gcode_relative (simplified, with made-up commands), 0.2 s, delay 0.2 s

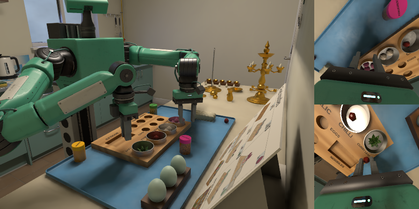R 493 -280 83, 0 0 -100, 87 -50 0, 20. L 609 -35 76, 0 0 -100, -76 -65 0, 39. Camera 909 -772 401, -49 81 -32, 86 51 -1

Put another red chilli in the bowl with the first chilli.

T1 G91 G1 X15.4 Y32.6 Z-3.3 A0.0 B0.0 C0.0 S15.5
T2 G91 G1 X22.1 Y39.8 Z0.0 A0.1 B0.0 C4.3 S39.5
